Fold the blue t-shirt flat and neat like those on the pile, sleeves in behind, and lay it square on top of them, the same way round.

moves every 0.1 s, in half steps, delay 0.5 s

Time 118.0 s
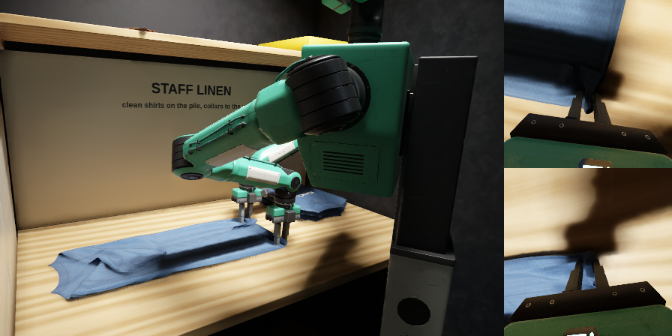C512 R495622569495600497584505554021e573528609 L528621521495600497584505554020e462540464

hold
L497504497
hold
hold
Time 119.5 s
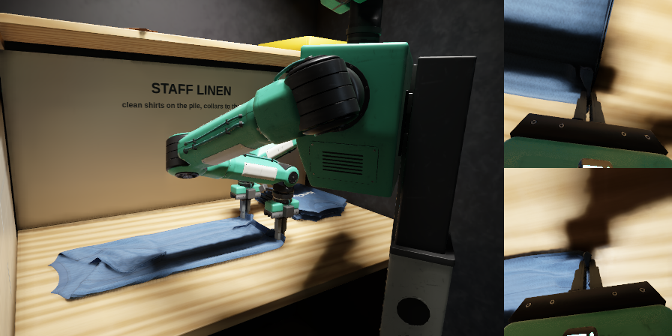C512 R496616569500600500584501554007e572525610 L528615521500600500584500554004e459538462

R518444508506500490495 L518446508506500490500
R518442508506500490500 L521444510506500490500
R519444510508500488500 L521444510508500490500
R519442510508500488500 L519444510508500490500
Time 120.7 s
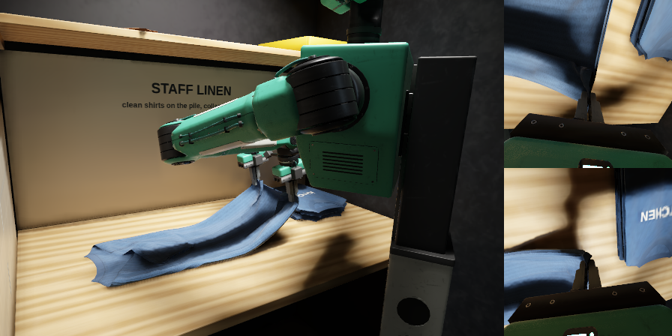C512 R506584576518598512582479553004e576513613 L538584528519597512582478552004e455531462

R516452507506500490500 L516454507506500490500
R513454505507500492500 L516456507507500492500
R513458505507500492500e496476501 L513460505505500493500
R513462505505500493500e496468501 L513462505505500493500
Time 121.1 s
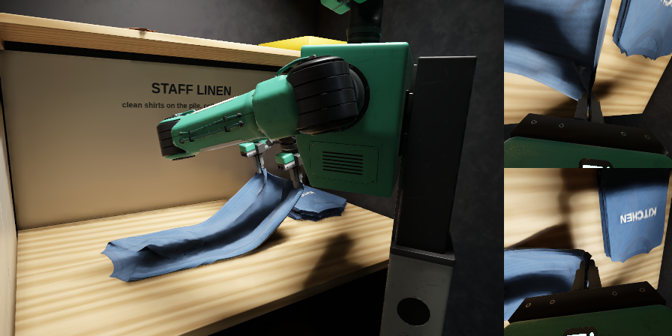C512 R510571579526595517580469552004e577506614 L542571530526595517580469551004e455527463

R511466504505500493500e496468501 L512466506505500493500e500498502
R509470502e500474500 L511472504
R506482501503500495500 L506484501502500498500
hold
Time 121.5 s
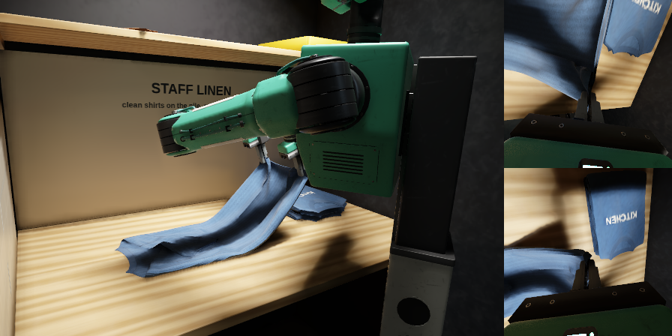C512 R513563580531593520578463550004e577504614 L545563532531593520578463550004e455526464

R502498498
L501498496
hold
hold
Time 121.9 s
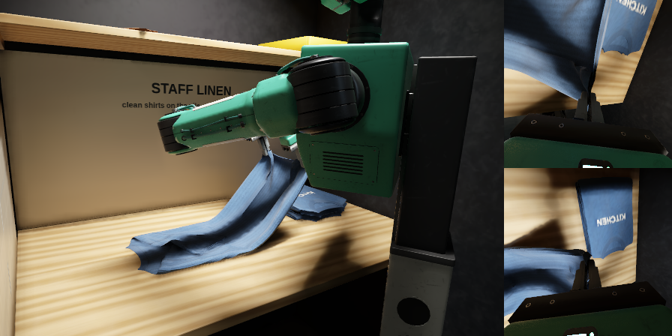C512 R515555582535591522577459549004e577497614 L548555534535591522577458549004e456524465

hold
hold
hold
R509498502 L509498502
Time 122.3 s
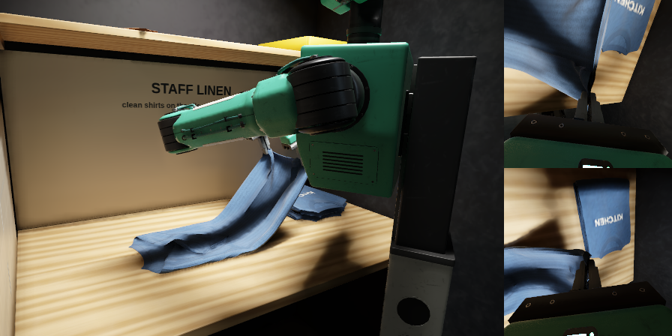C512 R516555582536590523576457549004e577497614 L548555534536591522576458549004e456524465

R518496508e518490500 L518498508
R525496513e529484502 L525496513
R528494514e535490502 L530496514
R530494514e537498502 L530496514502500500500
R530496514e539502501 L530498514
R525496513e531498499 L525496513
R521496510e527500500 L521496510
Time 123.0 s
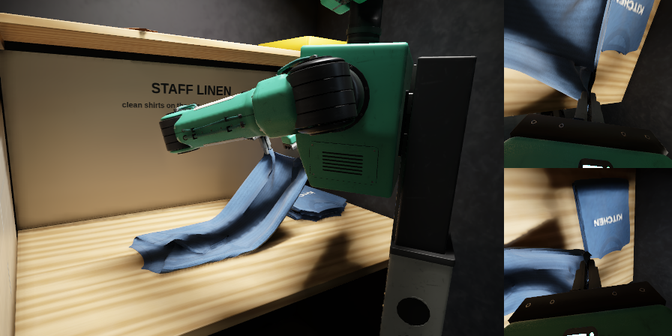C512 R518555583536591523576457549004e581496614 L550555535536591522576458549004e458524468

R511496504 L512496506
hold
hold
hold
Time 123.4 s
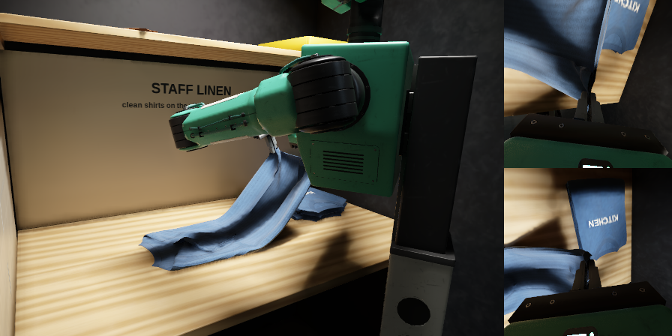C512 R524555587536591523576458549004e588495614 L556555539536591523576458549004e463524473

hold
hold
hold
hold
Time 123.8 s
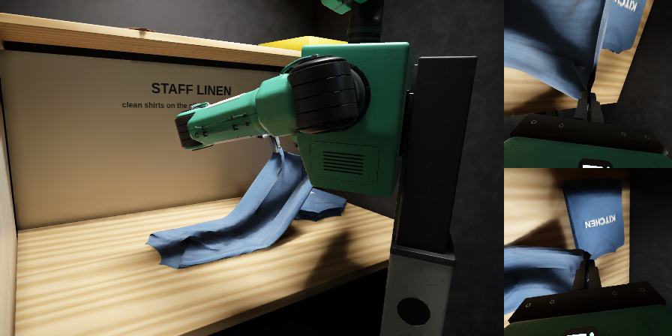C512 R526555588536591523576458549004e590495614 L558555540536591523576458549004e464523474

hold
hold
R478496484 L478498482
R457496471 L455498471
R443496464 L441496464
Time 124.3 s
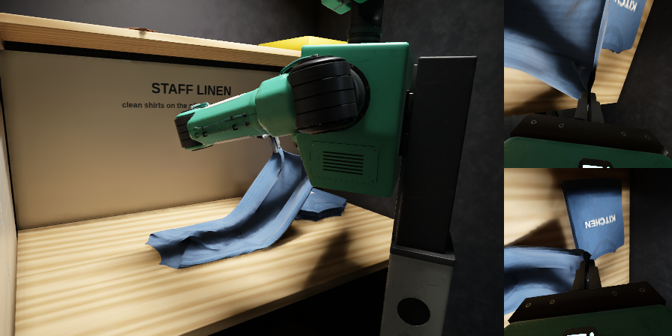C512 R526555588536591523576457549004e590495614 L558555540536591523576458549004e464523474

R441498464e430486497 L442496462
R445498465e433472494 L447498463
R447496465e432464490 L449498466
R447496465e427468486 L447498467
R445496465e431476485 L445496465
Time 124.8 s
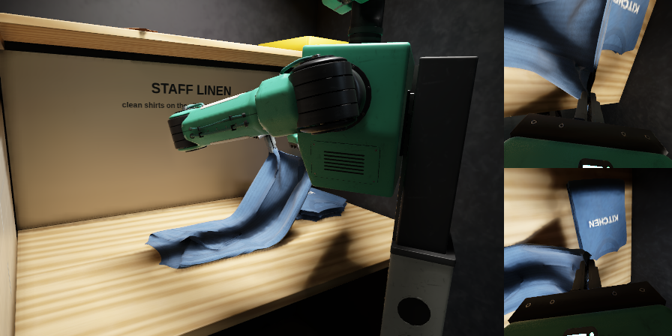C512 R520555585536590523576457549004e584495614 L552555537536591523576458549004e460524470

R443496466e435486484 L445498463
R443498466 L445498463
R445498465 L445498465
R445498465500500502500 L445498465
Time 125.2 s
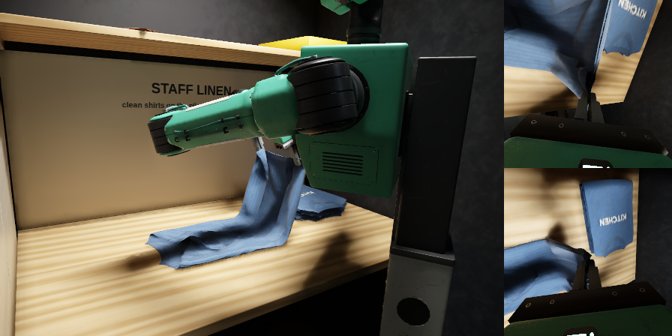C512 R506554577536590523576457549004e565488611 L538554529536591523576458548004e449524457

R438504463 L436506463
R431514458 L431514458
R438526463502500500500 L438526463
R452532470 L454534469500500498500
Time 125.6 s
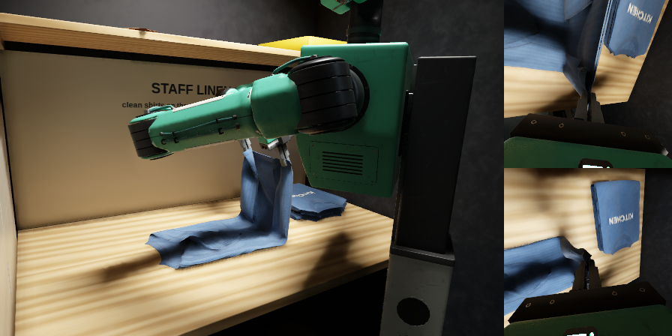C512 R494554570536590523576457549004e551486607 L526554522536591523576458549004e442525445

R464536475502500502500e453512474 L466538475
R468536476504500501500e453512472 L468538474
R466536477504500501500 L466538475502500500500
R464538475504500501500 L464536475
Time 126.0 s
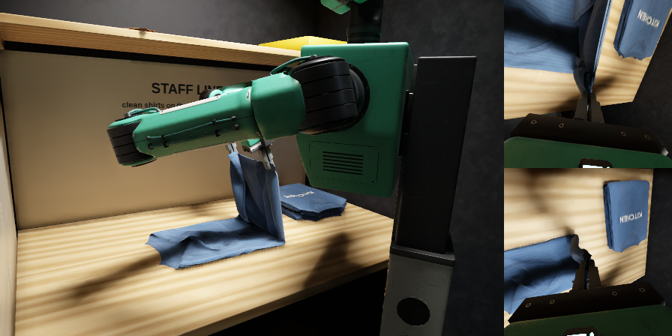C512 R482556564536591523576458549004e540487603 L514556515536591523576458549004e438526434

R464538475 L463538473
R464536475504500501500 L464538475500500498500
R466536477 L464538475502500498500
R466536475504500501500 L464538475
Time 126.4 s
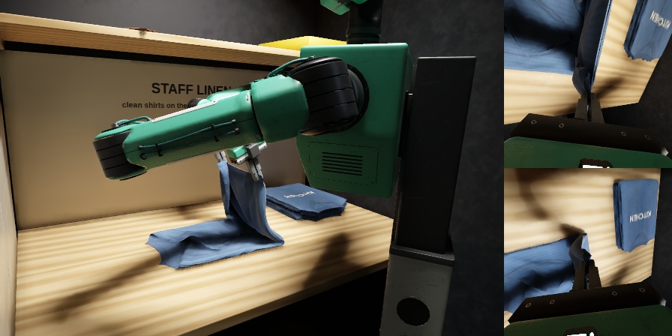C512 R473565558536590525576456548004e527491595 L505566510536590523576457548004e436531419

R464538475 L464538475
R464536475504500501500 L466538475
R464538477 L464536475502500498500e503504456
R464536477502500502500 L464536475
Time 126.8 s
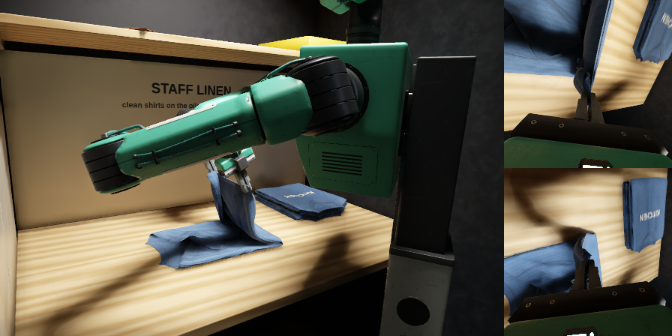C512 R465574553536589527577455546004e518496589 L497574505538590524576455548004e436535408

R466538477502500502500 L466538477
R466536477504498501500 L466538477
R466538477504498501500 L464536477
R464536477504500501500 L464538475502500500500
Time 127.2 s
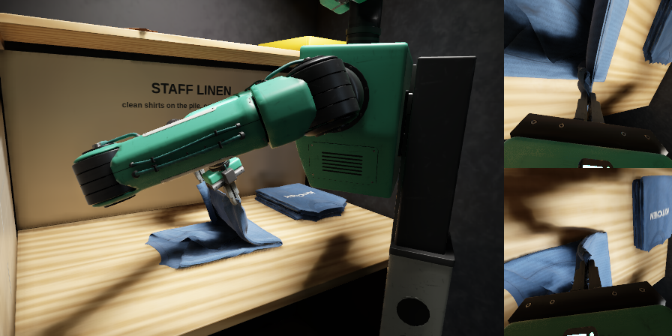C512 R457582548535589529577454545004e510502581 L489582500538589524575455548004e436538399

R464536477 L466538475502500498500
R464536477502500502500 L466538475
R466538477505500503500 L464536477
R466538477 L464536477
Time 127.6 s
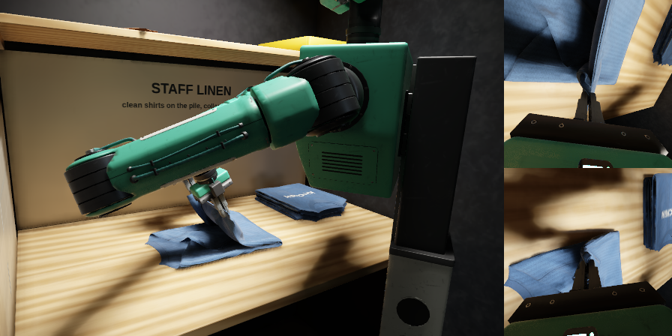C512 R450589544535588531577454545004e505506575 L482589496539589525575454548004e437539393

R464536477504500501500 L466536477502500500500
R465536479 L466538477
R466538477504500501500 L464538477
R467536479 L467536479500500498500
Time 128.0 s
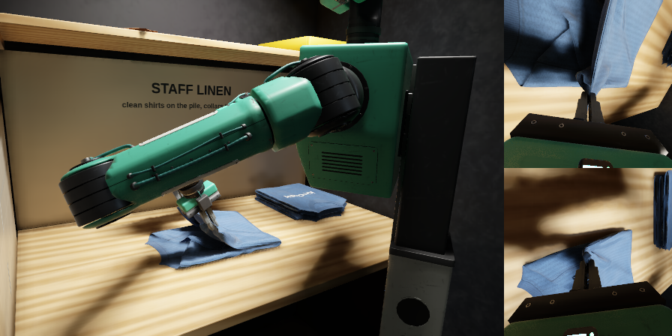C512 R441599539535588533577453543004e497514562 L473599490540588525574453547004e440541384

R474526483 L474526483
R483514489 L483514489
R488510492502500500500 L488510492502500500500
R490510492 L490510492
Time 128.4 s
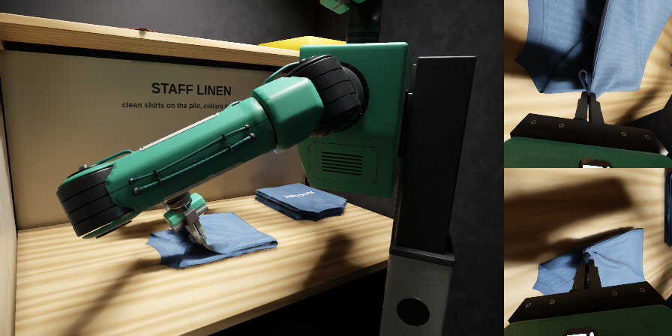C512 R433607534535587535577452541004e492521548 L465607486540588526574452547004e442543379

R490510490 L488510490
R490508492502500500500 L488508490500500498500
L495504495
R502500500 L500502498
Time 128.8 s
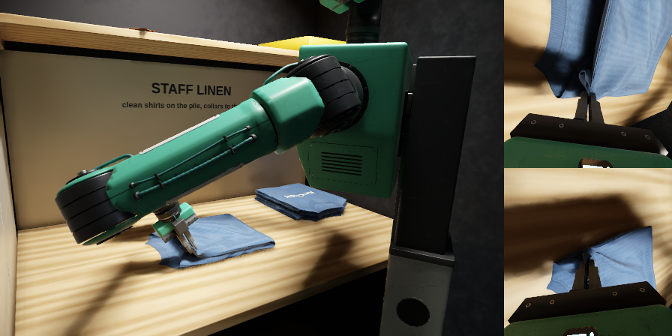C512 R428611531535587536577452541004e491525539 L460611483541587526574451547004e442544377

hold
hold
hold
hold
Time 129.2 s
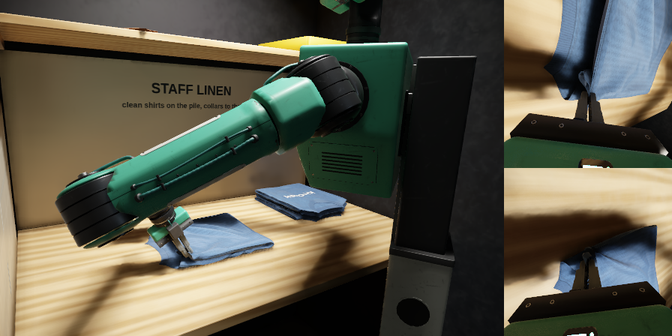C512 R425614529536586537577450540004e490530528 L458614481542587527573450546004e443544375

R506496501 L502496502
R507496503
R507496505 L503498503
hold
hold
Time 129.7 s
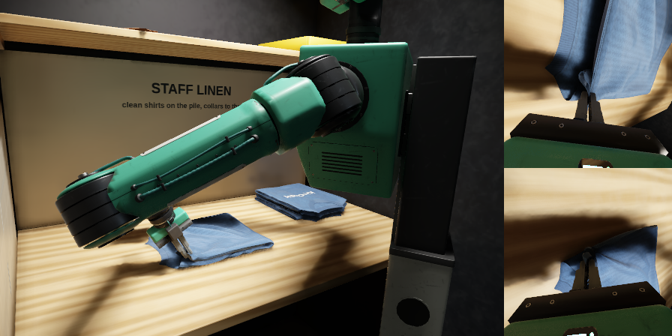C512 R425614529536586537577450540004e490530528 L457614481542587527573450547004e443544375

hold
R502500498500500502500 L500500498502500500500
R499502496501500504500 L497504495502500498500
R497506497503498505500 L494508493502500498500
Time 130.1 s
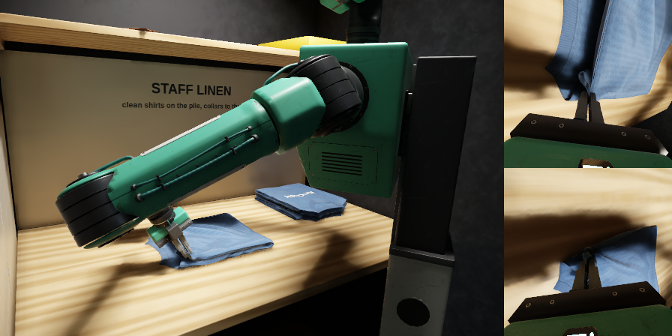C512 R426613530536586537577450540004e490529530 L457614481542587527573450547004e443544376

R495506497504498507500 L492510492502500498500e500498498
R495506495 L492508493503500497500
R495504497501500506500 L493506495502500498500
R500502498 L499504496
hold
